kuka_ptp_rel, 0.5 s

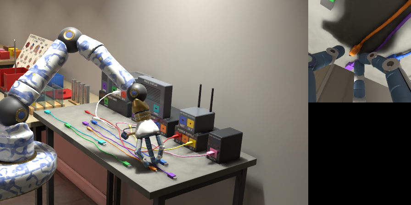R joints -13 41 -58 109 21 30 -52, 445 -338 31, 3 -47 -88, 100 5 0, 18, tips 0 -36 147, 7 3 145, -6 3 145. Torso joints 413. Base. Camera -424 -1419 653, 59 75 -28, 80 -60 6

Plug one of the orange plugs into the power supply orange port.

PTP_REL {A1 0.46, A2 3.89, A3 -1.47, A4 -3.17, A5 2.77, A6 3.24, A7 2.65}
GRIP(13.6)
